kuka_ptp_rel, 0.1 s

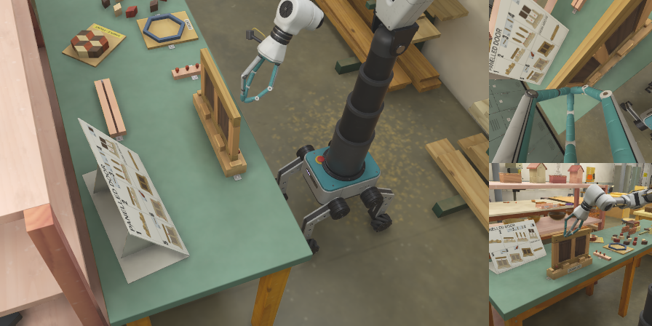R joints 68 24 -90 122 36 -88 -94, 551 74 276, 52 16 -84, -83 -14 -54, 0, tips 0 -6 199, 5 3 200, -5 3 199. Torso joints 524. Base. Camera 1004 1026 1374, -26 -53 -80, -93 37 6

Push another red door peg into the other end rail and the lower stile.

PTP_REL {A1 1.58, A2 -1.81, A3 1.72, A4 -3.65, A5 5.64, A6 -1.45, A7 -1.61}
